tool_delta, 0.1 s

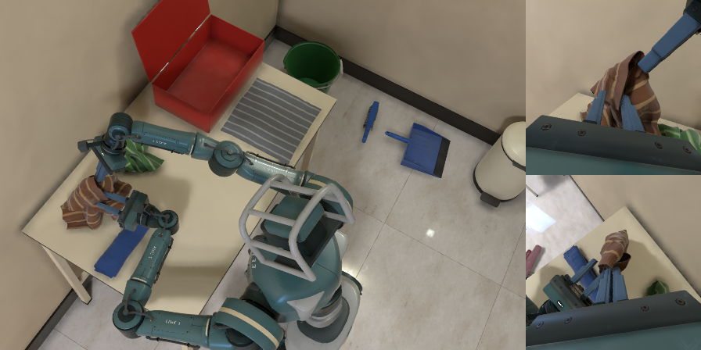R -371 1544 801, -38 88 -28, -59 0 81, 2. L -364 1612 755, -94 3 34, 34 0 94, 28. Base. Camera 1758, 6 88 47, 100 -7 0

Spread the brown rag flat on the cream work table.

R500500500500500500502 L500500500 B500500500
